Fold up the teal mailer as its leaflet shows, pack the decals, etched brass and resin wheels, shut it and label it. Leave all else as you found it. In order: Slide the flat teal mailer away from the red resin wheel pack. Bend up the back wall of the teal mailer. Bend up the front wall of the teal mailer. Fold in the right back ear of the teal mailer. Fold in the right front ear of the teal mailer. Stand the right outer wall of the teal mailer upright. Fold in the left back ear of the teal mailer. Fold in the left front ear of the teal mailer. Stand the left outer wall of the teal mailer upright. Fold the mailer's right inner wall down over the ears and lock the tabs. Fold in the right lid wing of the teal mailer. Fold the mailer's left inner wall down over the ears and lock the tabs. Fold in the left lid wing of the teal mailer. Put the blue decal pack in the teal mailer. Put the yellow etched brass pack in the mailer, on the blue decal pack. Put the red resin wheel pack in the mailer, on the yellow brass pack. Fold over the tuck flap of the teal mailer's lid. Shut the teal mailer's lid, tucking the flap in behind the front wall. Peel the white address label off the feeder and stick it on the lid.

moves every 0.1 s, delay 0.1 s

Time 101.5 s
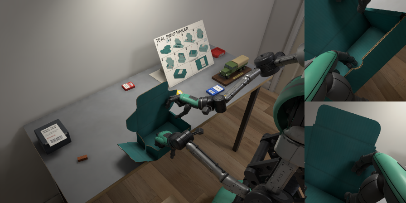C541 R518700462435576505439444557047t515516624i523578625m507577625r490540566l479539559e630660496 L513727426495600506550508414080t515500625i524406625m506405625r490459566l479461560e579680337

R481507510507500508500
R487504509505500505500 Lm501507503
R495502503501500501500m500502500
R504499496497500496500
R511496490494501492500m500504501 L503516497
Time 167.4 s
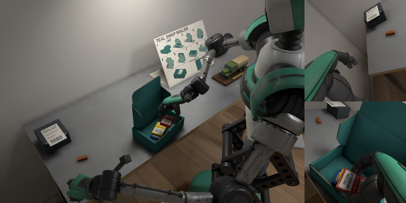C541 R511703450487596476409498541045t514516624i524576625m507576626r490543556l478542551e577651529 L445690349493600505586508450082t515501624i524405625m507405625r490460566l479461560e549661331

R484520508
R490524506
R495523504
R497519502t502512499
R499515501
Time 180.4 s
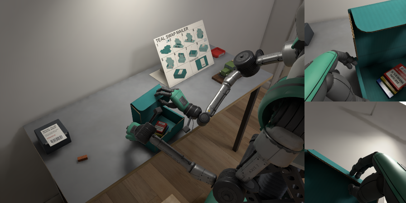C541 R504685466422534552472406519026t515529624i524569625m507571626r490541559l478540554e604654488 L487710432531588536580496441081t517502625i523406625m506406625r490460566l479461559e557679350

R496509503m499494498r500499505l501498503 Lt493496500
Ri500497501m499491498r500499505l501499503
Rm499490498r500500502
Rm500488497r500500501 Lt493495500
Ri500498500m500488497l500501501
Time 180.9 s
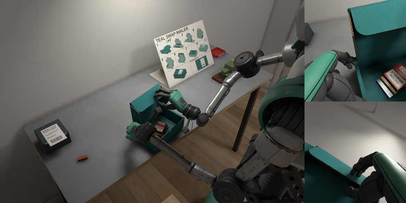C541 R503687467422536551470407520025t515528624i523566625m506571626r490540565l479538558e604654488 L487710432531588536581496441081t516502624i523406625m506406625r490460566l479461559e557679350

Rt500498500i500501500m500490497 Lt492495500
R500499500
R503491498l500500501 Lt492494500
R505484496t500494500i500506500m500502499e500492509
R504481497499501498500m500505500e499490510
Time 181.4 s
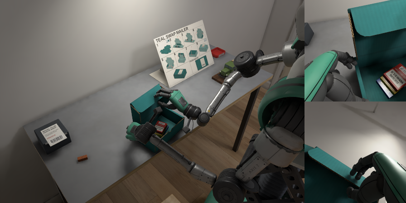C541 R505685466422537551469407520024t515527624i523567625m506563624r490540566l478539559e604652490 L487710432531588536581496441081t516502624i523406625m506406625r490460566l479461559e557679350

R504480497498500497500m500507501e500490510 Lt492494500
R503479496498500497500t501500500i500499500m500503501
R507480493498500497500t500495500i500504500m500508501 Lt491493500
R511481489497500496500t500494500i500505500m500508501
R513483487496500494500i500506500 Lt491492500
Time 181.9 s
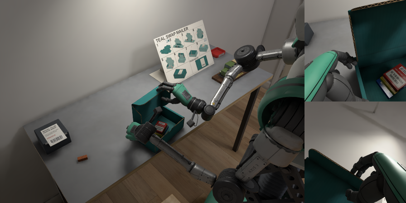C541 R508674462424542550465409523038t515520624i523573625m506573625r490540566l478539559e605648495 L487710432531588536581496441081t516502624i523406625m506406625r490460566l479461559e557679350

R512484486496499492500
R505484488495497491500e499490506
R495484493494496489500 Lt491492500
R485484498494494487500
R479484500493493485500 Lt491492500
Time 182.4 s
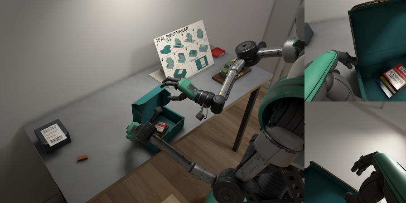C541 R511666456431558542450419529047t515516624i523578625m506578625r490540566l478539559e605643498 L487710432531588536581496441080t515501624i523406625m506406625r490460566l479461559e557679350

R476484502492492485500
R475485503492492485500 Lt491491500
R475488505492493484500e493480503
R476492506492495484500e491481500
R478498508492497484500e491485497
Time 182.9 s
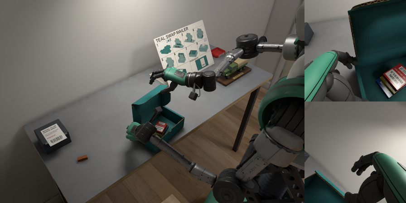C541 R500660457445580524426440531047t515516624i523578625m506578625r490540566l478539559e602634501 L487710432531588536581496441080t515501624i523406625m506406625r490460566l479461559e557679350

R481505510493499483500i500499500e490489494 Lt491491500
R482509511493501483500e488490491
R482512512493502483500 Lt491490500
R486509509494501487500
R493505505497500493500
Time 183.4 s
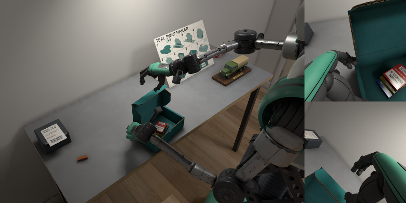C541 R492664462473596512412471538047t515516624i523577625m506578625r490540566l478539559e597630496 L487710432531588536581495441080t515501624i523406625m506406625r490460566l479461559e557679350

hold
hold
hold
Lt491490500
hold
R498502500 Lt491489500
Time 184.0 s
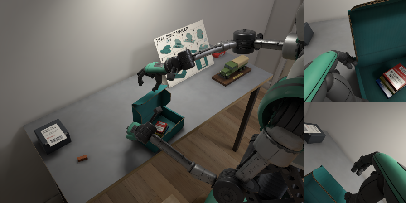C541 R492664462474596511412472538047t515516624i523577625m506578625r490540566l478539559e596629496 L487710432531588536581495441080t515501624i523406625m506406625r490460566l479461559e557679350

hold
R498502500
hold
hold
R496507502498501494500i500501500
R495514503495501487500t500498500i500503500m500503500
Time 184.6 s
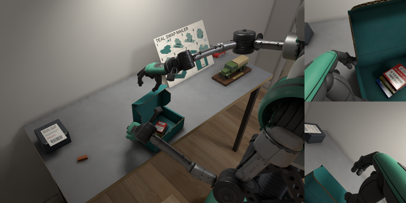C541 R491665462477597510411475539047t515516624i523577625m506578625r490540566l478539559e596630495 L487710432531588536581495441080t515501624i523406625m506406625r490460566l479461559e557679350

R495518501493500484500
R497519500494500485500t500497500i500503500
R500519498495500488500i500502500m500502500
R502518497496500491500t501500500i500499500m500499500
R502516497497500493500
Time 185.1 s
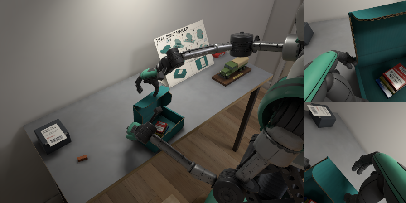C541 R492674461500600500408500540053t515513624i523581625m506581625r490540566l478539559e591630489 L487710432531588536581495441080t515501624i523406625m506406625r490460566l479461559e557679350

R502515498497501494500t500503500i500497500m500497500 Lt491489500
R502513498498500495500t500503500i500499500m500499500
R503511497499500497500t500509500i500496500m500497500r500500499l501500499
R506511495500500500500t501515498i500493499m500494499r500500497l501500497
R510511492502500504500t501515498i500493499m500493499e507505509
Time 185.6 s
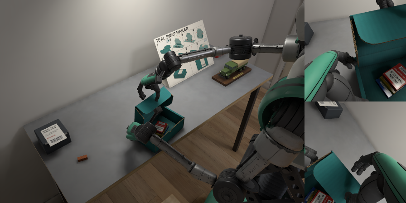C541 R495680459506600497409507540036t514523623i523574625m506575625r490540564l479539558e591632487 L487710432531588536581495441080t515501624i523406625m506406625r490460566l479461559e557679350

R512513489503500507500t501496500i500502500m500501500r500500501l500500501 Lt491488501i501500501
R513515488504500508500t501490502l500500502
R513519487504500510500t501487502i500505501m500505501
R513519488505500512500t501491501l500500501 Li501500500
R513521488505500513500t500493500i500502500m500502500
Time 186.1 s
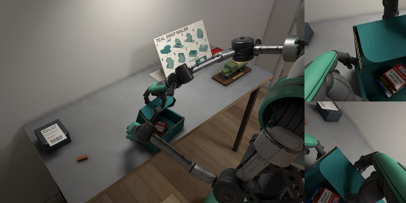C541 R501686453491599504409490540050t515513625i523580626m506578625r490540566l479539559e597638492 L487710432531588536581495441079t515500625i524406626m506406625r490460566l479461559e557679350

R512523490505500513500i500502500m500502500
R511523491505499513500
R509524493506499513500m500502500e509515501 Lt491489499i500499499
R507525495506500514500t500504500i500498500m500498500e508515499
R506524497506500515500t500510499i500496499m500496499r500501501l500501499 Li499500500
